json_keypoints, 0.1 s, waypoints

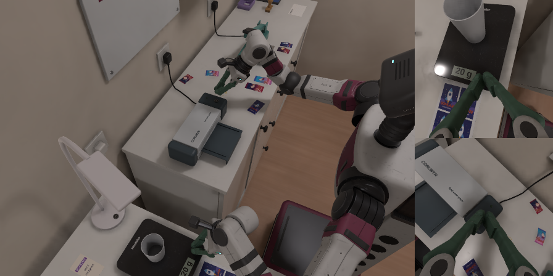R 584 -107 132, 50 31 -81, 53 -85 0, 0. L 424 403 1, 49 26 -84, 46 -89 0, 0. Camera 279 647 876, 26 -56 -78, -91 -42 0
{"right": {"points": [524.0, -144.6, 229.2, 578.2, -98.8, 131.9, 588.8, -115.8, 131.8]}, "left": {"points": [365.6, 372.0, 101.2, 428.5, 394.0, 0.9, 419.2, 411.7, 0.9]}}

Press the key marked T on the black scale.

{"right": {"points": [524.6, -145.3, 229.1, 578.8, -99.3, 131.9, 589.4, -116.3, 131.8]}, "left": {"points": [372.8, 375.5, 83.4, 436.0, 397.6, -16.7, 426.7, 415.3, -16.7]}}
